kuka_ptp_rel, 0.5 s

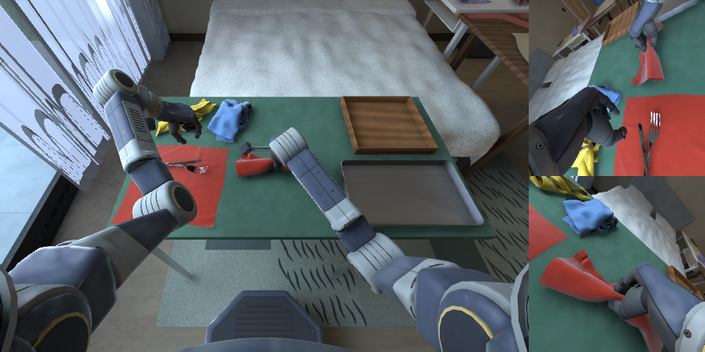R joints 3 29 -39 81 -3 -74 37, 535 -40 845, 1 0 -100, 100 0 1, 2, tips 15 33 125, 22 50 126, 5 49 125, -13 48 122, -27 49 109. L joints -1 50 32 60 12 -99 -77, 576 229 912, 0 0 -100, -53 85 0, 14, tips 15 -26 124, 15 -68 125, 6 -44 74, -10 -40 66, -22 -39 59. Torso joints 600. Base. Head 0 57. Camera 73 0 1452, 56 0 -83, 0 -100 0

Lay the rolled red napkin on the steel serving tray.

R: PTP_REL {A1 -0.32, A2 1.50, A3 0.71, A4 1.73, A5 0.92, A6 -2.97, A7 -0.71}
R: GRIP(0.0)
L: GRIP(14.6)
